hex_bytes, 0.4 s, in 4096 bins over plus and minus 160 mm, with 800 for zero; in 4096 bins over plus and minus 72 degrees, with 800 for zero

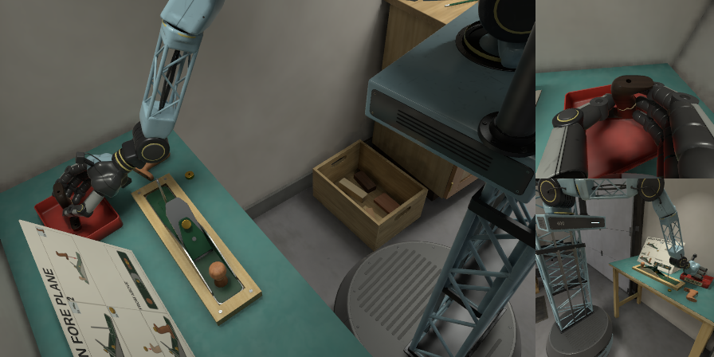R -578 848 707, -85 46 -27, -33 -5 94, 32, tips 0 -27 175, 30 21 176, 0 28 178, -30 26 178. Base. Camera 923, -6 75 66, 100 8 0

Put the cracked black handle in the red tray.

7937FF834800800800E34800800800800800800800800800800800800800800800
